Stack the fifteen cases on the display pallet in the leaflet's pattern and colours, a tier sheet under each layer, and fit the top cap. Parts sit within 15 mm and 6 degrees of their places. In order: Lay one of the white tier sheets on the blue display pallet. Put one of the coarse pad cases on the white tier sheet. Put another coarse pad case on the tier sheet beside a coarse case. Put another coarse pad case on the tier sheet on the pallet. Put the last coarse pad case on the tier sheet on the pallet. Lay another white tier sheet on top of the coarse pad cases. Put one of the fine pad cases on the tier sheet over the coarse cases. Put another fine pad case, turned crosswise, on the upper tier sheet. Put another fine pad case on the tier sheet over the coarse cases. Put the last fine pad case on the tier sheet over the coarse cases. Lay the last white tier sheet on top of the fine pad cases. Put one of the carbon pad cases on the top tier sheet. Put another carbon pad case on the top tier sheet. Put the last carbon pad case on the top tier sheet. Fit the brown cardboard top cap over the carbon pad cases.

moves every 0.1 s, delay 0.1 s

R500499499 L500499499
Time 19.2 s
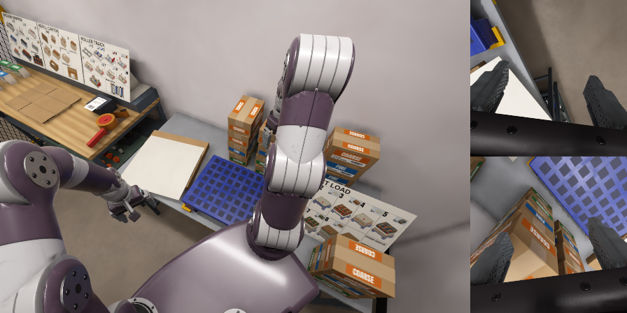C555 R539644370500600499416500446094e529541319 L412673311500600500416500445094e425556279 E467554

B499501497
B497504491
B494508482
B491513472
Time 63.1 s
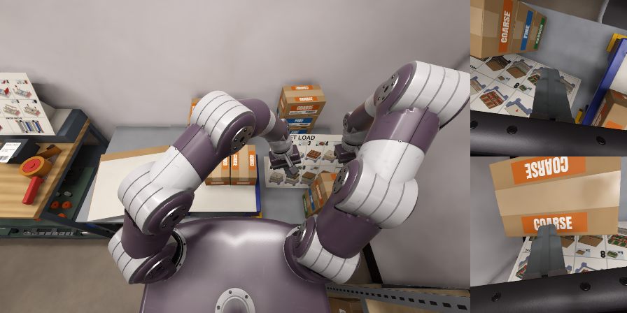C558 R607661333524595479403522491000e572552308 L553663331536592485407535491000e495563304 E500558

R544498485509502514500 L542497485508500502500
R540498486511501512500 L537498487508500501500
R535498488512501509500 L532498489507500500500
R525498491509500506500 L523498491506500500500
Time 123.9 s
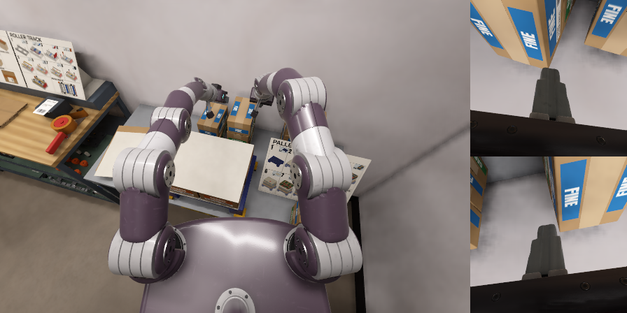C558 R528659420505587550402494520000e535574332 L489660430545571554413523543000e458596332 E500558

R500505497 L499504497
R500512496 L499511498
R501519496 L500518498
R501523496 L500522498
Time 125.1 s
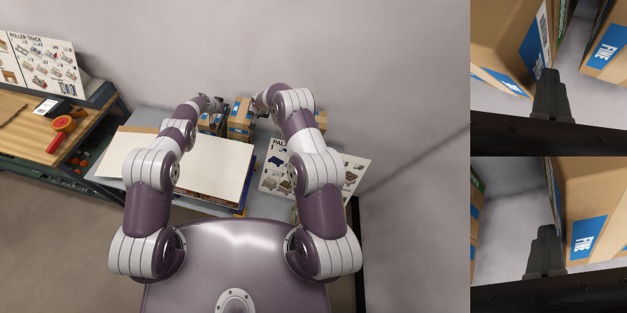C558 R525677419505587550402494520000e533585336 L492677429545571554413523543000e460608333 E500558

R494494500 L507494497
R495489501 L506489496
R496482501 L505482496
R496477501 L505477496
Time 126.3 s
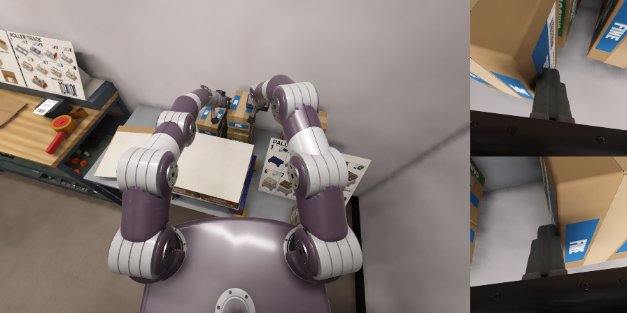C558 R525667419505587549402494520000e533578333 L493667428544571555412522542000e460600332 E500558

R492496493 L501496489
R488495485 L496494481
R481493474501500501500 L490492469
R475492464501500502500 L484492459
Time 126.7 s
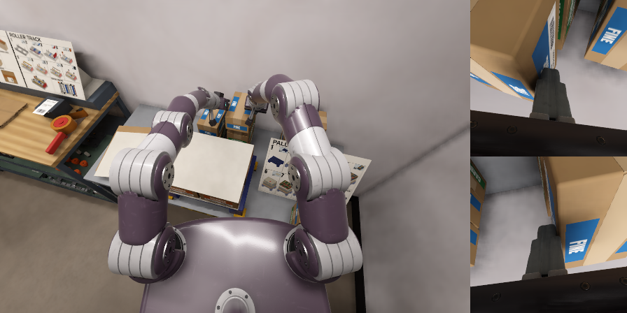C558 R521666412505587549402494520000e531573329 L489666422544571556412521542000e458594326 E500558

R471493457501500502500 L481494452
R470496453501499502500 L479496449
R469497452501499502500 L478497449
R469497452500499503500 L479498449e488480468
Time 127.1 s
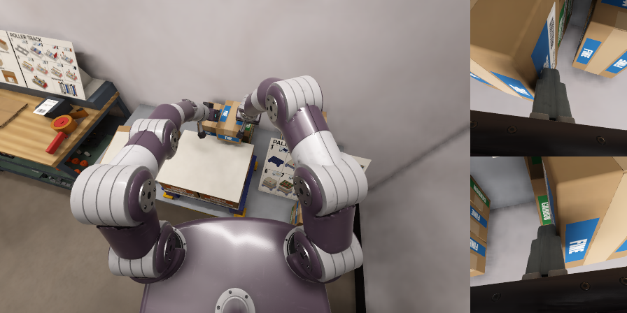C558 R510664393503586551402492519000e526565318 L479664403544570556412521542000e453586311 E500558

R469497452 L479498448e488476472
R469498452501499502500e493498482 L479498448e489475474
R469498452501499503500e491493469 L479498448e489475477
R469496452501499503500e493495467 L479498449e489476479
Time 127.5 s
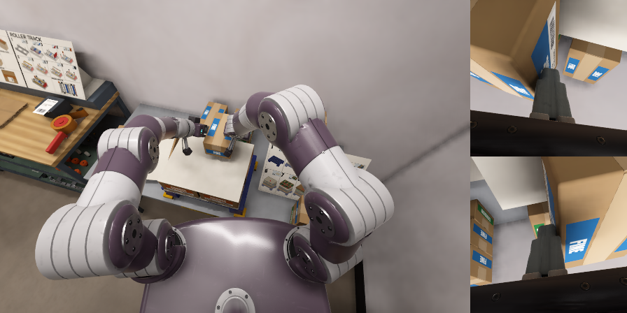C558 R499663372500586551402489518000e522561304 L467663382544570557412521542000e448576298 E500558

R469497451501498503500e494498467 L479499448e490479479
R469497453e494498469 L480498449e489480481
R472498457e494498474 L483499453
R475498463500499503500 L485500459
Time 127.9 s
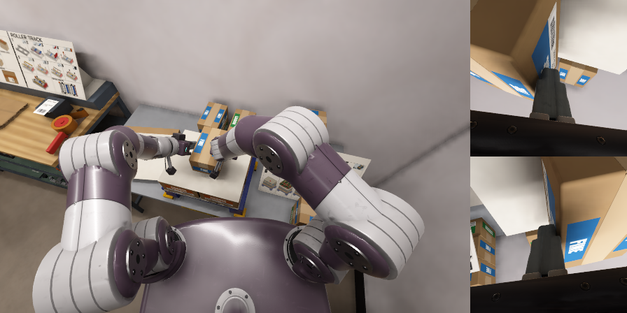C558 R488663353498586552402488517000e520561291 L456662362543570557412521542000e444568289 E500558

R478505470 L489507466498502498500e488490501
R482512476500498503500 L493514473e486498507
R487515486 L498518482e488504511
R491514494501499502500 L502517490498502499500e490505515
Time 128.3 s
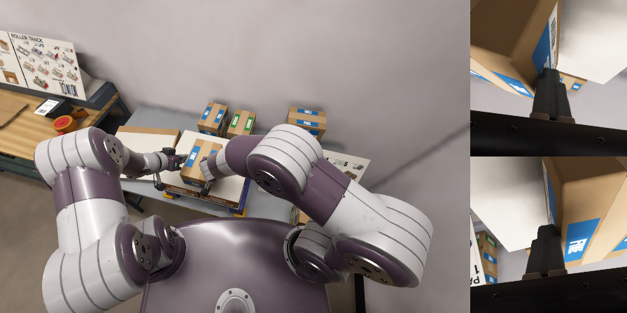C558 R482668342496586551402486516000e518564286 L451667351544570556412521542000e439566290 E500558

R494508499 L505510494
hold
hold
L506500496
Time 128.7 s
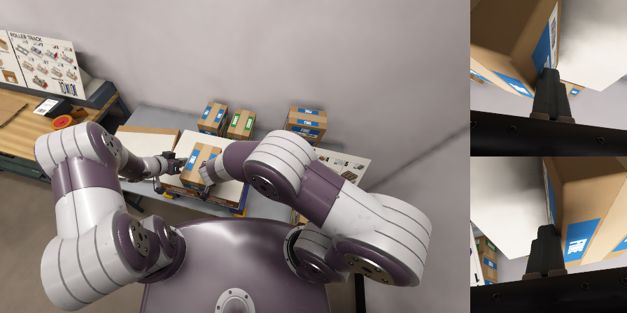C558 R482670341496586551402486516000e517565286 L450669351544571556412521543000e438566291 E500558

R495497501
hold
hold
R495498503 L505502497499501498500
R495499503501498501500 L505504497499500498500
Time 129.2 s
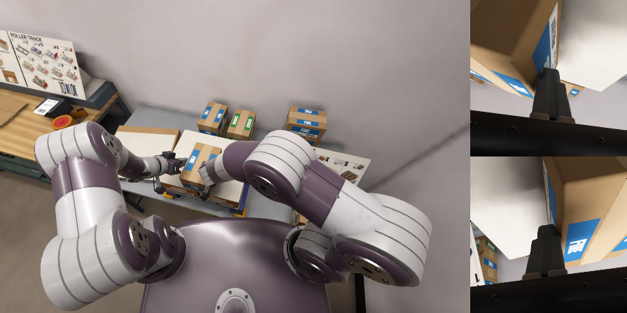C558 R482670341496586551402486516000e517566286 L450669351544571556412521543000e438567292 E500558

R495502503 L505505497e497503507
R496503502 L505505497e496502509
R498501501 L503504498e495502507
R501498500 L500501498
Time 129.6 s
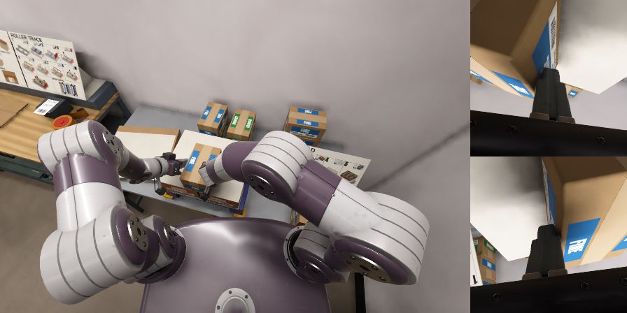C558 R482672341496586551402487515000e516567287 L450672351544570556412522542000e436568294 E500558

R504498499 L497499499
R506497498 L495497500
R506489498 L496490500
R504481499 L499481500
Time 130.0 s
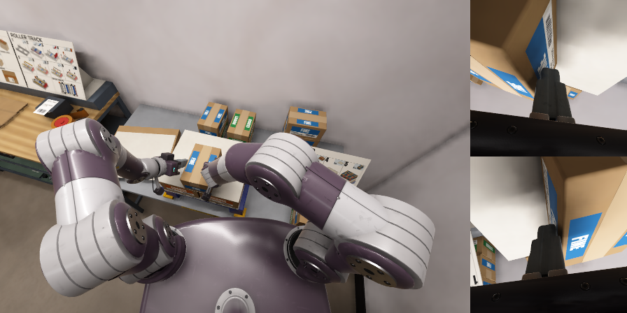C558 R483671341495585552402485514000e519565285 L448671351545570555412523542000e435567294 E500558

R505472498 L502472499
R510467497499501499500 L505467498499502499500
R522473492497503496500 L512473495497504497500
R534483489495504493500 L520483493495505495500
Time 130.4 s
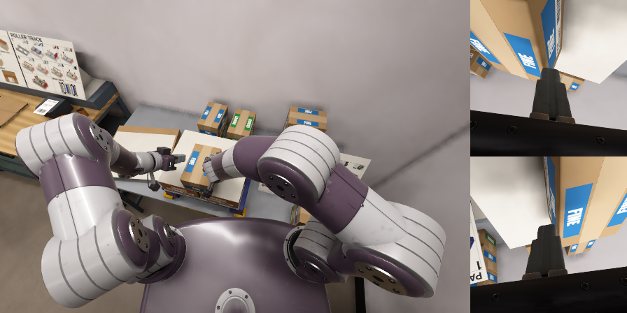C558 R486659340496586551402486515000e524555282 L449659350546571554413524543000e438558290 E500558

R545491486493506491500 L528492490492506494500
R552495483490507490500 L533497488490508493500
R555497481488506490500 L536499486488508493500
R555498481487505490500 L538500485486507493500
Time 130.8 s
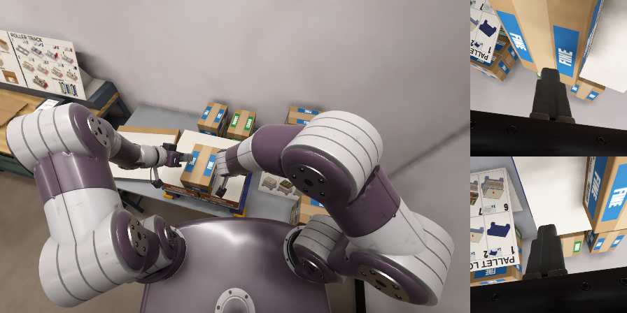C558 R506655334511591541403501524000e530547281 L461656346557572540420537547000e441555292 E500558

R553498482486505492500 L538500485484506494500
R550499483485504494500 L537500485483505495500
R546500485485502496500 L536501486482504496500
R542502486485501498500 L535502486482503497500
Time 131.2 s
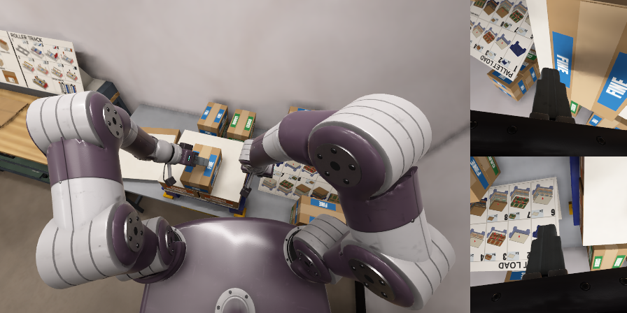C558 R528655326521596520405515527000e536542282 L477657340565574517428554542000e446554299 E500558

R539504487485501501500 L533504487482502499500
R537506487485501503500 L531507487482501501500
R535508488486501505500e507500510 L531509487482501503500e520501527
R534510488487500507500 L531509487483500505500
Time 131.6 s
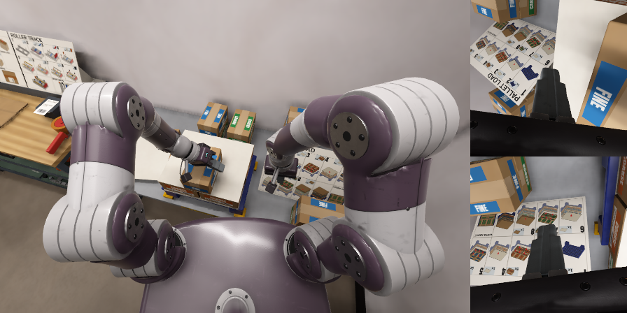C558 R544657321518598498404518524000e542542287 L491660335565576495428564528000e454555307 E500558

R535512488489501510500 L532510487483500507500
R536512487491502513500 L533511487484500508500
R536512487494502515500 L534510486486501509500
R535512486497502516500 L535510486488501510500
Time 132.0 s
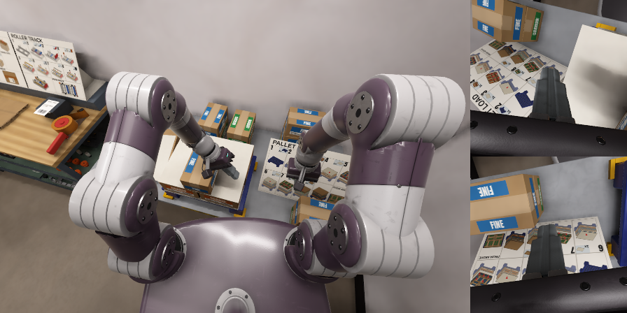C558 R558663316499598483403504524000e555546295 L505665329556579475421560512000e466559313 E500558

R535512486502503516500 L534510486491501510500
R534512486506504515500 L533509487493502510500
R532512486509503513500 L532509487495503510500
R531512487512503511500 L531509488497503509500
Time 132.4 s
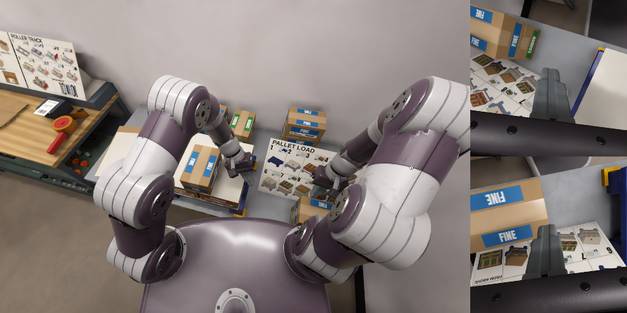C558 R572668311474596488406478528000e572551294 L520669324542583463413548507000e480563314 E500558

R530511487514502509500 L530509489499503509500
R529511488516501506500 L530509489500503508500
R529510489518500502500 L529508489501502507500
R528510488518500500500 L528508489502502507500
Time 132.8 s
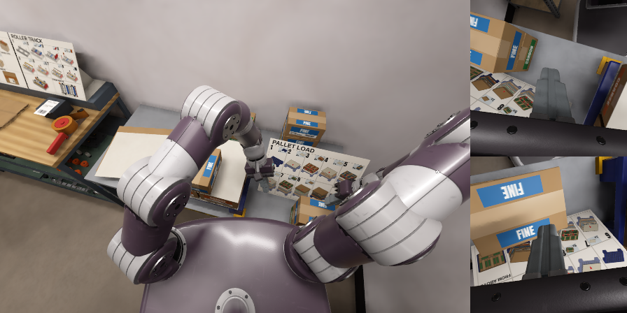C558 R584673307461592506411461524000e583556288 L531673320530586459408537510000e490567312 E500558

R528509488518500497500 L527508489504503506500
R529509488517500494500 L527508489504503506500
R530509488516501492500 L527508490505502505500
R530509488515502490500 L527509490506502504500
